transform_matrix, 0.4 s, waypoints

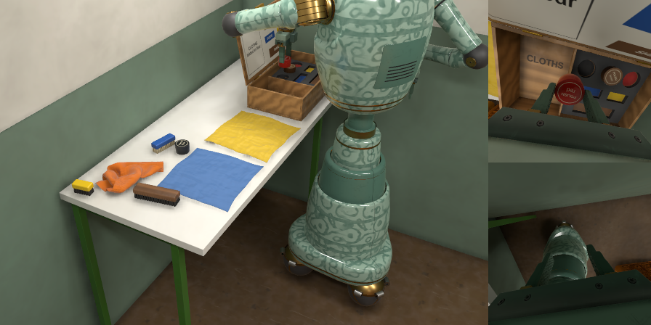R 106 -291 32, 0 0 -100, -77 -64 0, 64. L 385 120 173, 0 0 -100, 58 -82 0, 53. Base. Camera -1387 1198 1075, 73 -37 -57, -45 -89 0
right matrix: 0.644 -0.765 -0.002 0.106 -0.765 -0.644 -0.002 -0.291 0.001 0.003 -1.000 0.032; gripper: 0.064
left matrix: 0.816 0.578 0.005 0.385 0.578 -0.816 -0.002 0.120 0.003 0.004 -1.000 0.173; gripper: 0.053
base: 0.000 0.000 0.000

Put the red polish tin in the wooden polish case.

right matrix: 0.644 -0.765 -0.002 0.106 -0.765 -0.644 -0.002 -0.291 0.000 0.002 -1.000 0.032
left matrix: 0.816 0.578 0.004 0.486 0.578 -0.816 -0.001 0.010 0.003 0.003 -1.000 0.152; gripper: 0.043
